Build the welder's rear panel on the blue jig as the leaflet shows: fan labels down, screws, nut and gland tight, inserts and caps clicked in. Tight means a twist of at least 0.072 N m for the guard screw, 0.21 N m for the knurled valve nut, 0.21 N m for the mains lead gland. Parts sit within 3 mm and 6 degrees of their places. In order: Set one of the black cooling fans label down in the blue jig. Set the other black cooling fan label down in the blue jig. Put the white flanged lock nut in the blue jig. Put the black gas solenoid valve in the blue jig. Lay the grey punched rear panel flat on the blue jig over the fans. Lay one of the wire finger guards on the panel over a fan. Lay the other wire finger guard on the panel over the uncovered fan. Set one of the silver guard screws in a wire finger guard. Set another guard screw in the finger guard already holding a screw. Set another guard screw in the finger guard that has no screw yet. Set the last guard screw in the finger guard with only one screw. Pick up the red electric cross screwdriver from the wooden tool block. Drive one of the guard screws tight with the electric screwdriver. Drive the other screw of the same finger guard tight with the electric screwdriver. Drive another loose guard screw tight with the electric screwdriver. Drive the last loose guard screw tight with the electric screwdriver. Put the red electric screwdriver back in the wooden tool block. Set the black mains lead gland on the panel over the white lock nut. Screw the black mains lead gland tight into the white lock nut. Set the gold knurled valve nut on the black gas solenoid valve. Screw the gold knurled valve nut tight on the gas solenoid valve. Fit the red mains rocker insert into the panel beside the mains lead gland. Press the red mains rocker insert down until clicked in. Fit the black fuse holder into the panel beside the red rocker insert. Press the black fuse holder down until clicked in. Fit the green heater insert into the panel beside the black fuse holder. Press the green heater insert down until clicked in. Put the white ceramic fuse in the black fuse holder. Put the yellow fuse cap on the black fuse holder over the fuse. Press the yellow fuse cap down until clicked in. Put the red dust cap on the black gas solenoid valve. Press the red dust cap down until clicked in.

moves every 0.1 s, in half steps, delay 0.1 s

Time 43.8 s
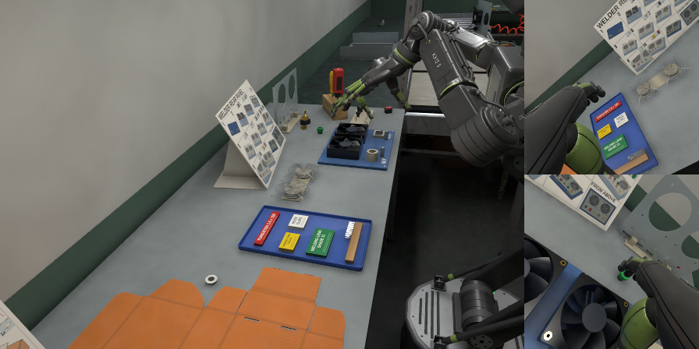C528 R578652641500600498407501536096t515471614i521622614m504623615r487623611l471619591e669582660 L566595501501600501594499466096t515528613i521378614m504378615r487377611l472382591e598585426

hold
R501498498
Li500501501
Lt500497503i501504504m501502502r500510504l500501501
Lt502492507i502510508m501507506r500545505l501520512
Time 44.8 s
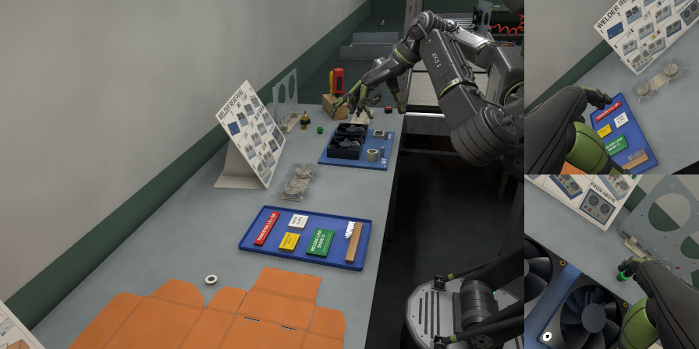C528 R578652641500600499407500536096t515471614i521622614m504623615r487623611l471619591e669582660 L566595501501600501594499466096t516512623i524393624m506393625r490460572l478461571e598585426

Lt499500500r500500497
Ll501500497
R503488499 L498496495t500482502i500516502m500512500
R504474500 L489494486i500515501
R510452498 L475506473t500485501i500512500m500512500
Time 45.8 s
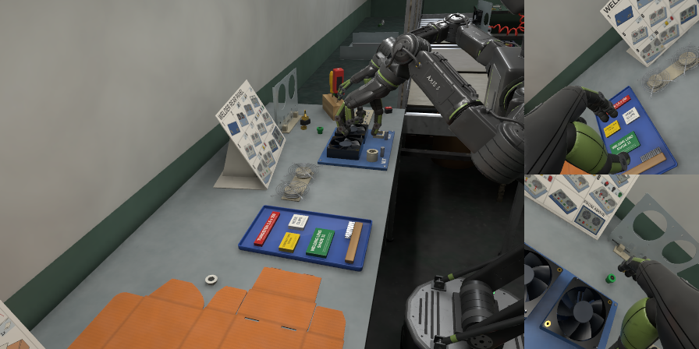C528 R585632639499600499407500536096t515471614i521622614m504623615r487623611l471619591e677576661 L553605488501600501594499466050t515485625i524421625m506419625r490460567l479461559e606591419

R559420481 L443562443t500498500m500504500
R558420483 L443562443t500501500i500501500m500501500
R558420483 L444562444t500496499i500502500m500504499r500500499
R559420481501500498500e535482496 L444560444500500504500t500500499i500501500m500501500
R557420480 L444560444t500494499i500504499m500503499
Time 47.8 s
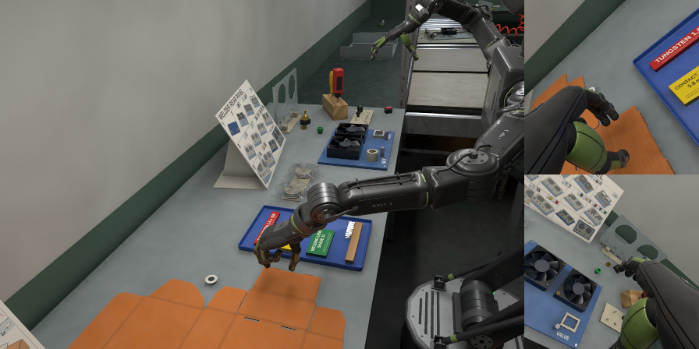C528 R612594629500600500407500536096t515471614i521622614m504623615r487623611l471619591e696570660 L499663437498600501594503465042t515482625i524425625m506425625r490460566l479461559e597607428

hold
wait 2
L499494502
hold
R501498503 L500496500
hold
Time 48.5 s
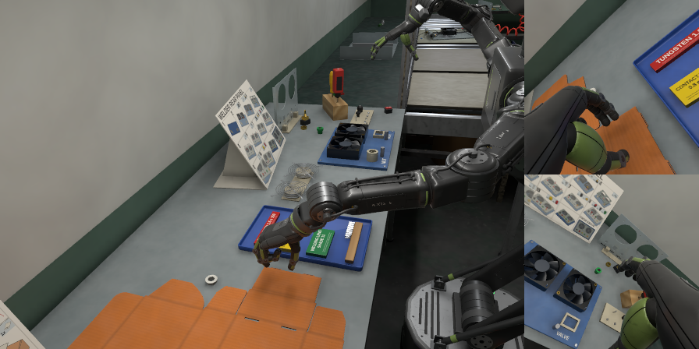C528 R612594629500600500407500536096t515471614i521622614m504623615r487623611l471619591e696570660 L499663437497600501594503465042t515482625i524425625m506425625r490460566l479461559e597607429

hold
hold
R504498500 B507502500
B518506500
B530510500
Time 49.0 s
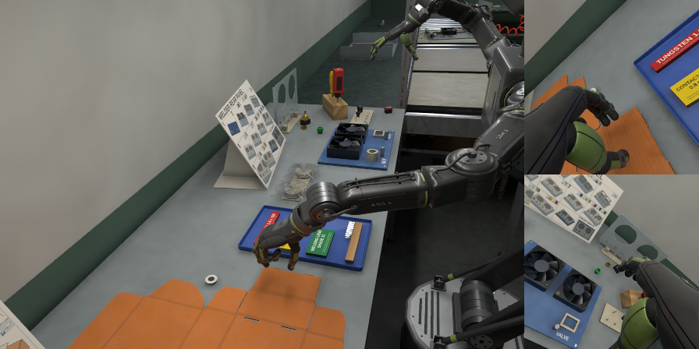C528 R612594629500600500407500536096t515471614i521622614m504623615r487623611l471619591e695570660 L498662437497600501594503465042t515482625i524425625m506425625r490460566l479461559e595607429

B540513500
B549516500
B552517500
B552517500
B546515500
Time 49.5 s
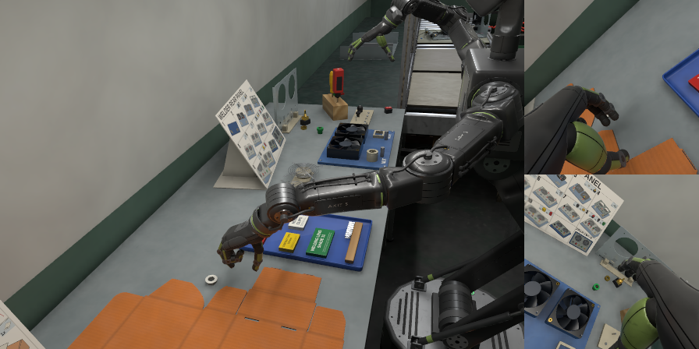C528 R588594630500600500407500536096t515471614i521622614m504623615r487623611l471619591e672570661 L474663438497600501594503465042t515482625i524425625m506425625r490460566l479461559e572607430

B539513500
B530509500
B517505500
hold
hold
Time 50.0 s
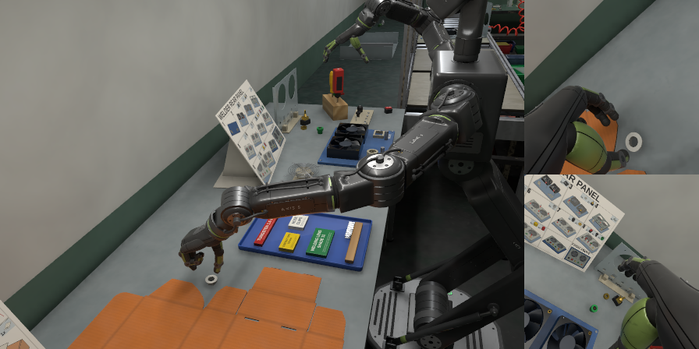C528 R567594630500600500407500536096t515471614i521622614m504623615r487623611l471619591e653570662 L454663438498600501594502465042t515482625i524425625m506425625r490460566l479461559e554606429

hold
hold
hold
hold
hold
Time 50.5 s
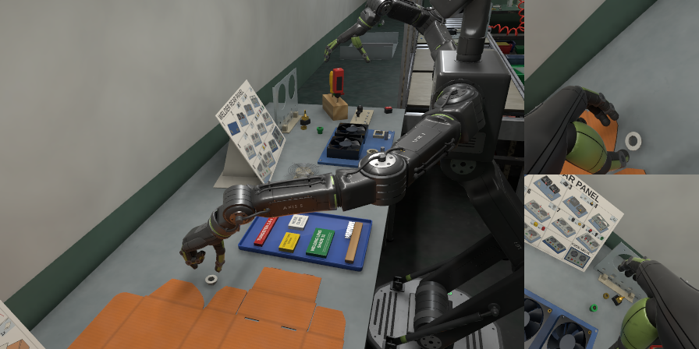C528 R569594630500600500407500536096t515471614i521622614m504623615r487623611l471619591e652570661 L455663438497600501594503465042t515482625i524425625m506425625r490460566l479461559e553607430

R506498501
hold
hold
L505510504500498500500
L508524506501496498500
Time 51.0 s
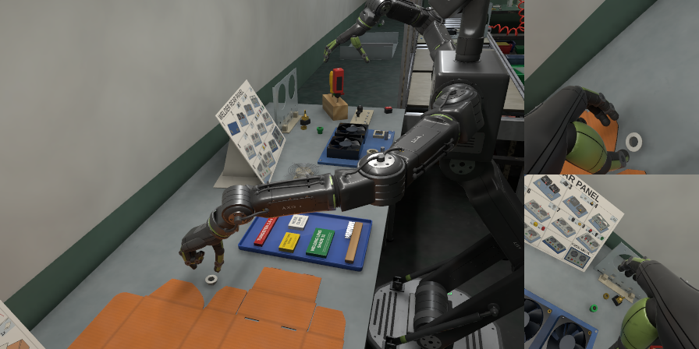C528 R569594630500600500407500536096t515471614i521622614m504623615r487623611l471619591e652570661 L455663438497600501594503466042t515482625i524425625m506425625r490460566l479461559e553607430

L507534503501496498500
L505536502
L504532502501498503500
L504526502
L504514502500500500500
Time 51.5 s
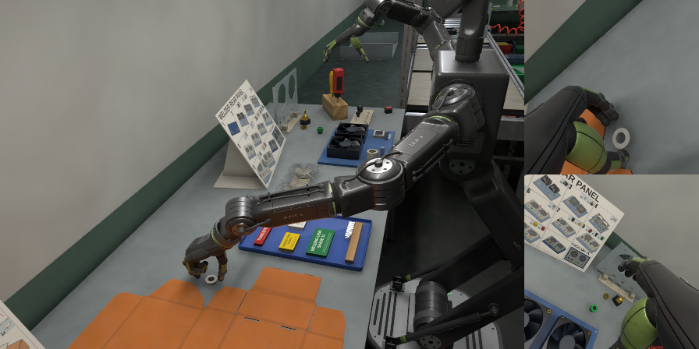C528 R568594631500600500407500536096t515471614i521622614m504623615r487623611l471619591e652570661 L456671439498600502595503468042t515482625i524425625m506425625r490460566l479461559e553610430

hold
Lt500500499
hold
hold
L502500501500504500500
L500502500499508502500
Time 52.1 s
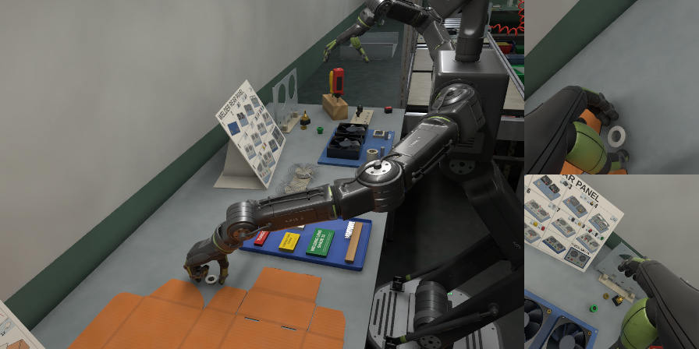C528 R568594631500600500407500536096t515471614i521622614m504623615r487623611l471619591e652570661 L456674439498600502595503468042t515482624i524425625m506425625r490460566l479461559e553611431

hold
L503502499500502500500
hold
hold
L502498501t499499501
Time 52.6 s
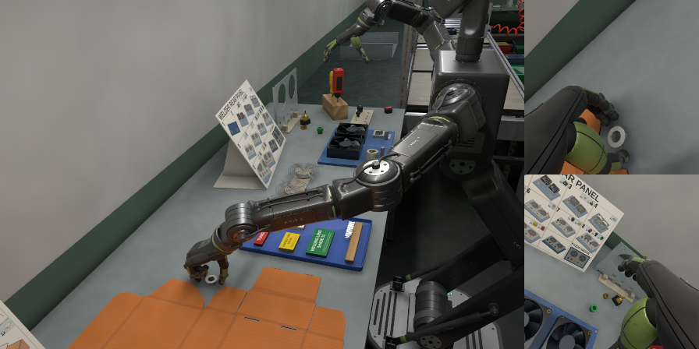C528 R568594631500600500407500536096t515471614i521622614m504623615r487623611l471619591e652570661 L456674439498600502594503465042t516482624i524425625m506425625r490460566l479461559e552612432

L503496499
Lt499499501
hold
hold
Lt499493499i500504500m500504500
hold
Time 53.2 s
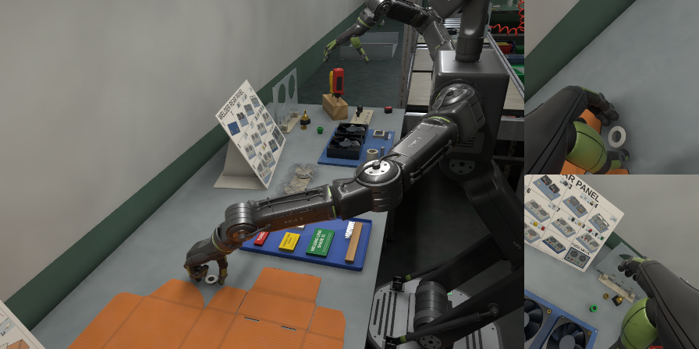C528 R568594631500600500407500536096t515471614i521622614m504623615r487623611l471619591e652570661 L456673439498600502594503465041t515481625i524425625m506425625r490460566l479461559e553611432

Li500504500m500504500
Lt500496500i500504500m500504500
Li500504500m500504500
Lt500497500i500504500m500504500
Lt500496500i500504500m500504500
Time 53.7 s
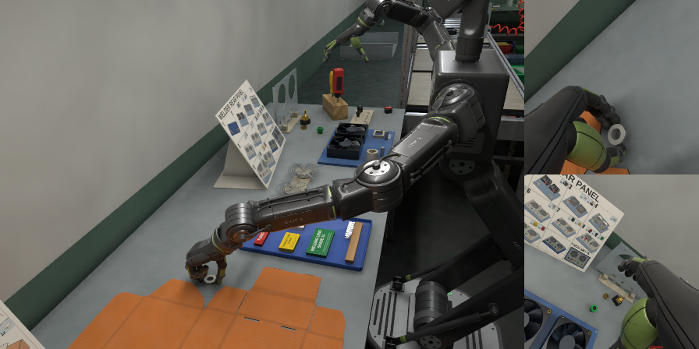C528 R568594631500600500407500536096t515471614i521622614m504623615r487623611l471619591e652570661 L456674439498600502594503465027t515474624i524432625m506432625r490460566l479461559e553611432

Lt500495500i500504500m500504500
Lt501500500i500499500m500501500
Lt501495499i499501500
Lt501491498i499504499m500502499r500500497l500499498
Lt501491498m500503499l501500497
Lt500491498i500506499m500505499r500500497l501500497
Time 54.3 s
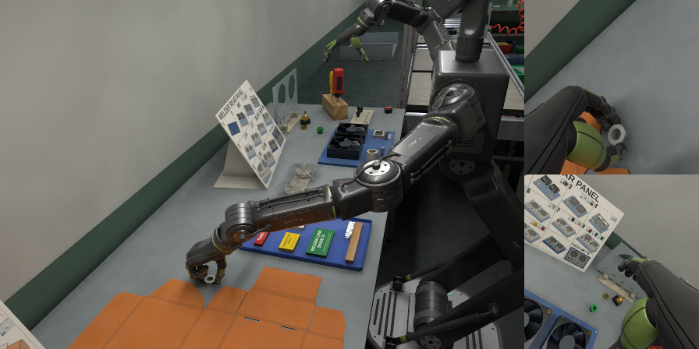C528 R568594631500600500407500536096t515471614i521622614m504623615r487623611l471619591e652570661 L456674439498600502594503465024t515472625i524433626m506434625r490460565l479461559e553611432

Lr500500497l501500498
Lr500500497l500500498
Lr500500497l500500498
hold
Lr500499497l500499498
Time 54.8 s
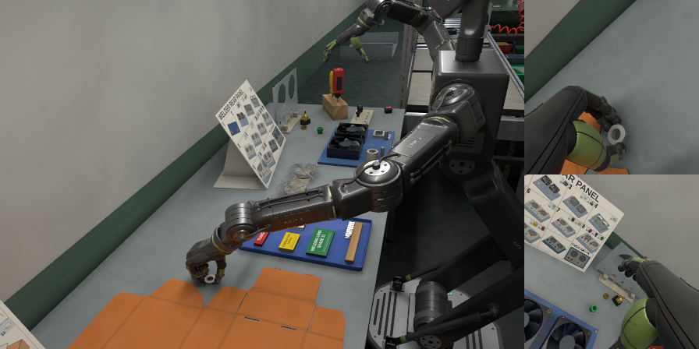C528 R568594631500600500407500536096t515471614i521622614m504623615r487623611l471619591e652570661 L456674439498600502594503465023t515472625i524434626m506435625r491460560l479461554e553611432

hold
hold
Lr499499498l500499498
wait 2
L504480502t501491498m500504498r500498499l500499499
L508460506500502500500
L522444523500506500500
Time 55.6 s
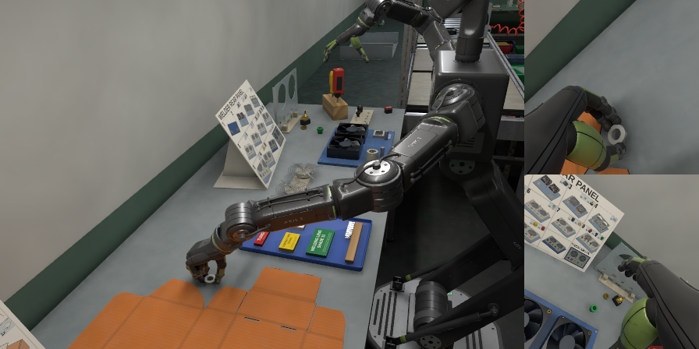C528 R568594631500600500407500536096t515471614i521622614m504623615r487623611l471619591e652570661 L456672439498600502594503465023t515472625i524434626m506435625r490458556l478459551e553611431

L543440546500512500500
L560456565500516500500
L571478576502520501500
L574492582503522499500
L576494583501522498500
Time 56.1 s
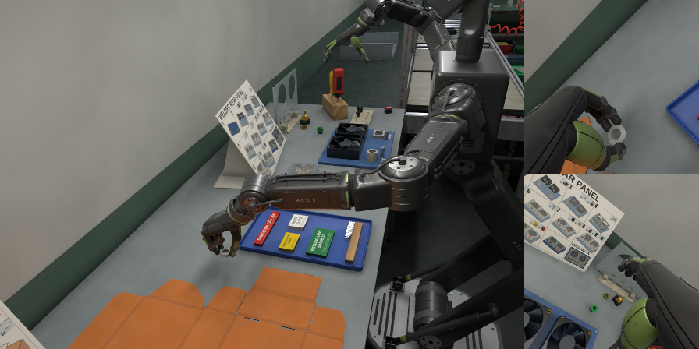C528 R569594630500600500407500536096t515471614i521622614m504623615r487623611l471619591e652570661 L468661452497600502589503454023t515472625i524434626m506435625r490457556l478458550e563605421

L574494582501520498500
L574494582501520498500
L576494583503522499500
L576494583503522499500
L575494581501520498500e504490495
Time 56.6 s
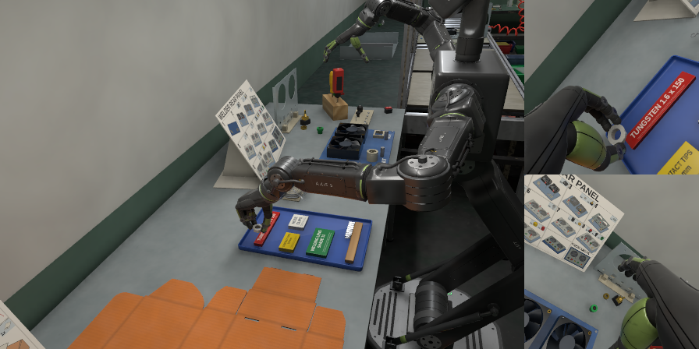C528 R568594631500600500407500536096t515471614i521622614m504623615r487623611l471619591e652570661 L487660474498600503578503438023t515472625i524434626m506435625r490457556l478458550e570602416

L574492582500522500500
L573492582500522500500
L574494582501520498500
L573494582503520499500
L574492582502522501500
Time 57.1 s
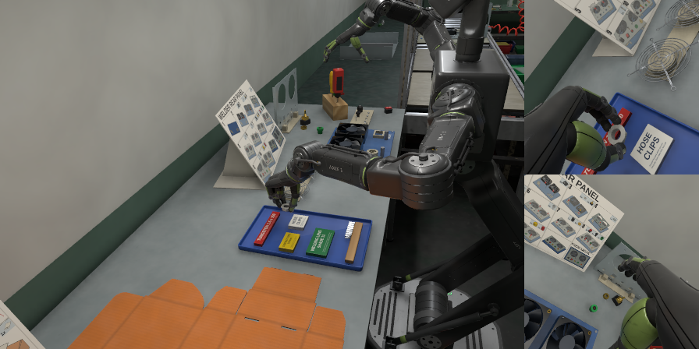C528 R568594631500600500407500536096t515471614i521622614m504623615r487623611l471619591e652570661 L507658496498600503565503424023t515472625i524434626m506435625r490457556l478458550e569601416

L573492580500522500500
L575494581501522498500
L574494582501520498500
L574494582500520500500e455520541
L573494580500522500500e452518548
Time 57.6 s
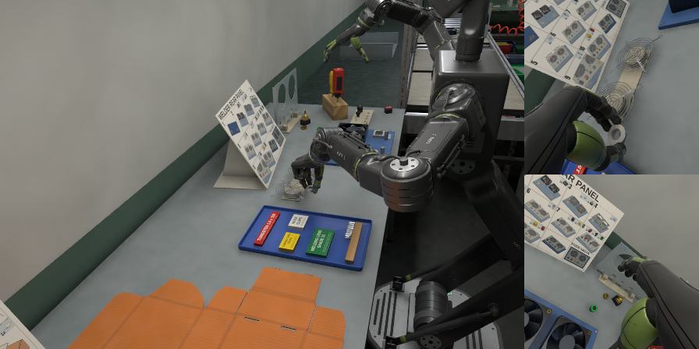C528 R568594631500600500407500536096t515471614i521622614m504623615r487623611l471619591e652570661 L527657518499600504549504413023t515472625i524434626m506435625r490457556l478458550e562606422

L575492581500522500500e448520556
L573492580500520500500
L575494581500522500500
L575494581500522500500
L575494581500520500500
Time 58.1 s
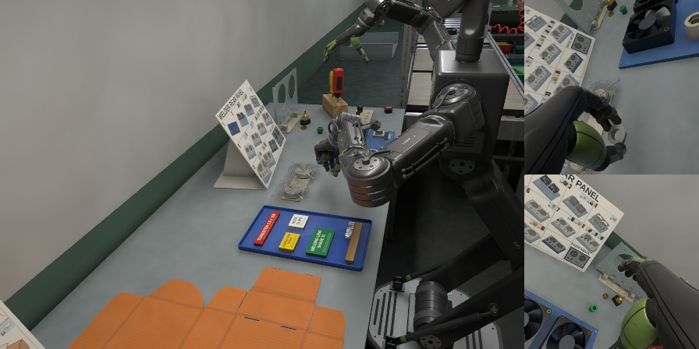C528 R568594631500600500407500536096t515471614i521622614m504623615r487623611l471619591e652570661 L546656540500600503530503405023t515472625i524434626m506435625r490457556l478458550e548612438

L575494581502520501500
L573494580502522501500e464518607
L573492580500522500500e470512614
L572492579500520500500e480510616
L573494580502520501500e489510616
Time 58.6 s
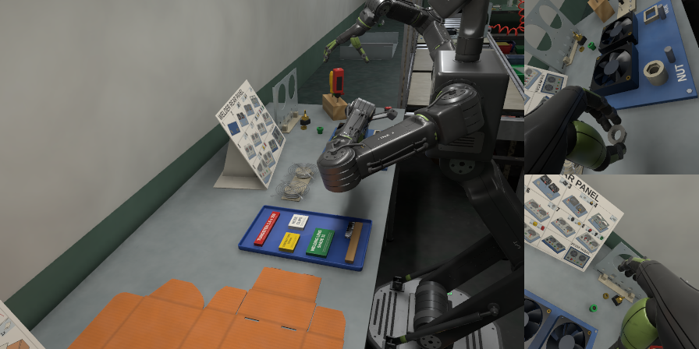C528 R568594631500600500407500536096t515471614i521622614m504623615r487623611l471619591e652570661 L566654562500600503511503401023t515472625i524434626m506435625r490457556l478458550e537618466

L572496577502520501500
L569498571500520500500
L563502564500518500500
L545510545502512501500
L526518525503508499500
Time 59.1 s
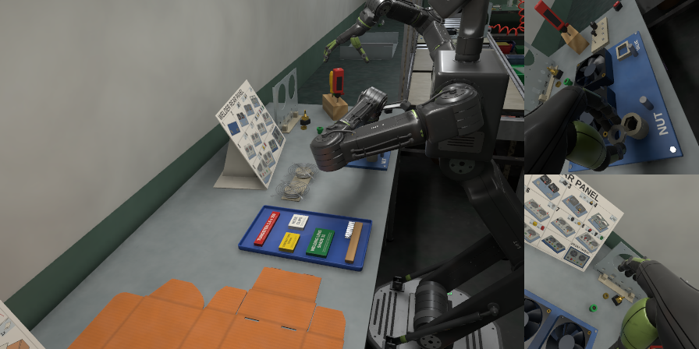C528 R569594631500600499407500536096t515471614i521622614m504623615r487623611l471619591e652570661 L585654582501600503493503400023t515472625i524434626m506435625r490457556l478458550e537620496

L511512509
L502502501
hold
hold
Li498506498m500503499
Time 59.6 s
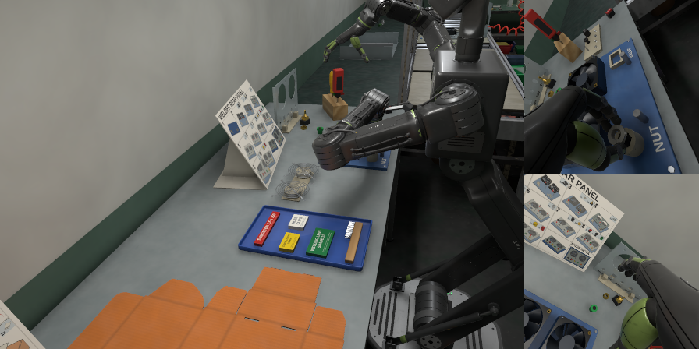C528 R568594631500600500407500536096t515471614i521622614m504623615r487623611l471619591e652569661 L588657586501600504490504401023t515472625i524434626m506435625r490457556l478458550e538622500

hold
L500498496
L501498494
hold
L502498496499500502500
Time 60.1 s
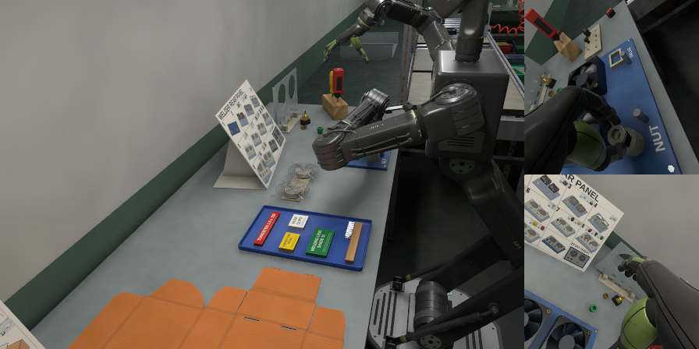C528 R568594631500600499407500536096t515471614i521622614m504623615r487623611l471619591e652569661 L588657586501600504490504401023t515472625i523434625m506435625r490457556l478458550e538623499

hold
L501498498
L499502497500498500500
L499510497500496500500
L499514497500494500500
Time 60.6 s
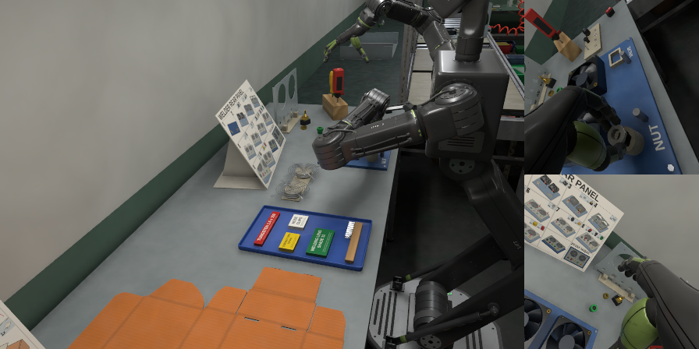C528 R568594631500600499407500536096t515471614i521622614m504623615r487623611l471619591e652569661 L588657586501600503490503401023t515472625i523434625m506435625r490457556l478458550e538622500

L499514497500494500500
L499512497
hold
hold
hold
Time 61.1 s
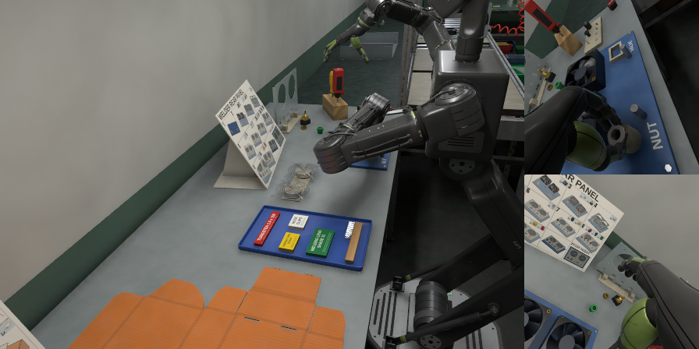C528 R568594631500600499407500536096t515471614i521622614m504623615r487623611l471619591e652569661 L587661586501600503494503400023t515472625i523434625m506435625r490457556l478458550e539625499

L501500498501498498500
L501504498
hold
hold
hold
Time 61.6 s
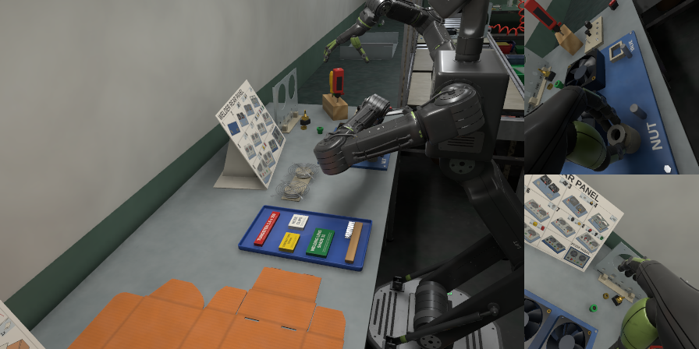C528 R569594631500600499407500536096t515471614i521622614m504623615r487623611l471619591e652569661 L587661586501600503495504400023t515472625i523434625m506435625r490457556l478458550e539626499

Lt500495499i500502500m500502500
Lt500499500i500501500m500501500
Lt500502500i500498500m500498500
Lt500504500i500496500m500495500
Lt500507500i500493500m500492500r500501502l500501501
Lm500492500r500503503l501502505
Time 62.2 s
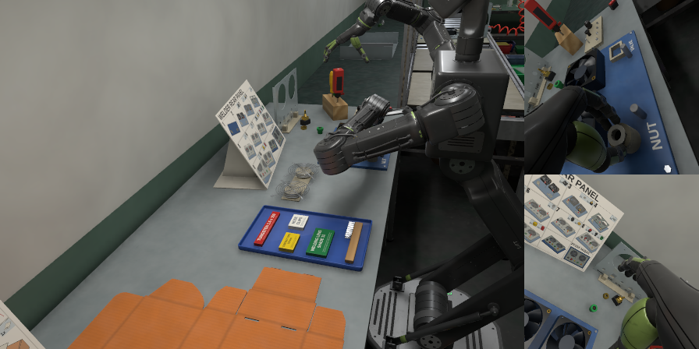C528 R568594631500600499407500536096t515471614i521622614m504623615r487623611l471619591e652570661 L587661586501600503495503400029t514476625i524431625m506432625r490457556l478458550e539626499

Lt500503500i500497500m500497500r500502506l500501504
Lr500501504l501502504
Ll500501504
Lr500500502l501501504
L502490496r500500502
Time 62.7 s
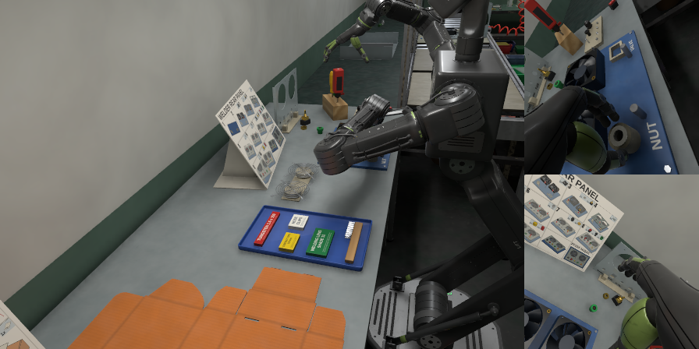C528 R568594631500600499407500536096t515471614i521622614m504623615r487623611l471619591e652569661 L587661586501600503495503400038t514480625i524427626m506427625r490459561l478461557e539626499

L502476496r500500502
L501466498r500500502l500500501
L501462498502500501500r500500502
L501470498r500500502
hold
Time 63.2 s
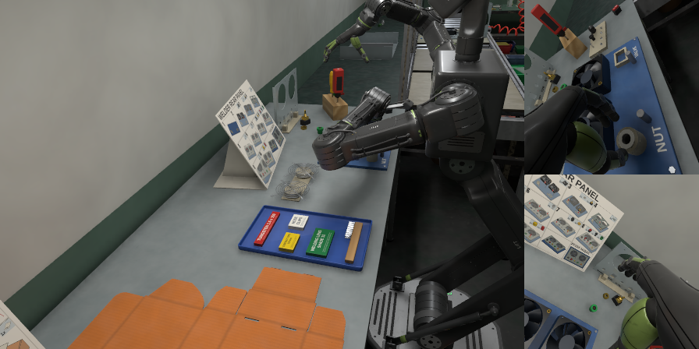C528 R568594631500600499407500536096t515471614i521622614m504623615r487623611l471619591e652569661 L587654586501600504495504400038t514480625i524427626m506427625r490460565l478461559e538623500

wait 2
Ri500499500
Rt500504503i501495504m501497502r500492503l500499501
Rt501509506i502490508m502492506r500459505l501478513
Rt501513508i502486509m502487509r501425481l505442511
Rt500513507i502488507m502487508r502431456l507426483
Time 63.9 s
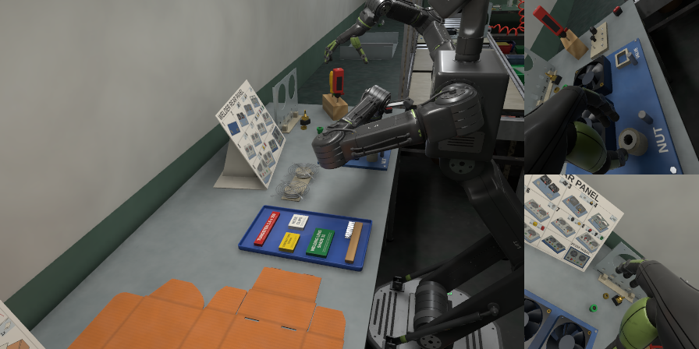C528 R568594631500600499407500536096t515477618i522616619m505618619r488596617l472605600e652569661 L587654586501600504495504400038t514480625i524427626m506427625r490460566l479461559e538622500

Rt500508504r500462452l506446456
Rt499504501r500490474
Rr501499494
Rr501500498
R498496504500502500500t500514502i500488501m500488500r501500497l500500498 L502488496
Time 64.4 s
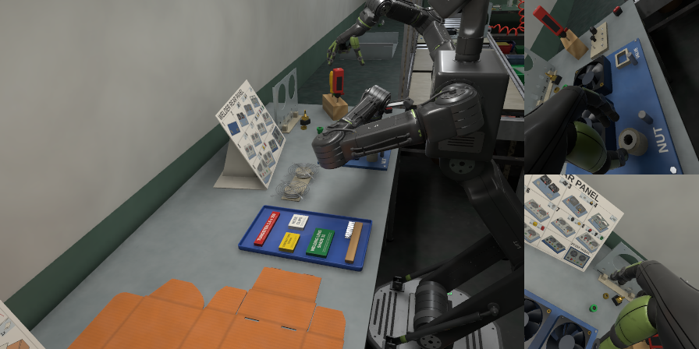C528 R568594631500600499407500536096t515487623i524604625m507607625r489540569l479539561e652569661 L587654586501600504495504400038t514480625i524427626m506427625r490460566l479461559e538622500

R492496514500504500500t500516502 L500470496500498500500
R484510530500506500500i500489500m500488500 L490448484500494500500
R474532547500510500500i500492499m500488500 L476434467500486500500e482454481
R468552560499514502500t500508500i500490499m500488500 L461430447500478500500
R466562566501516503500i500489500m500488500 L450436431498470499500
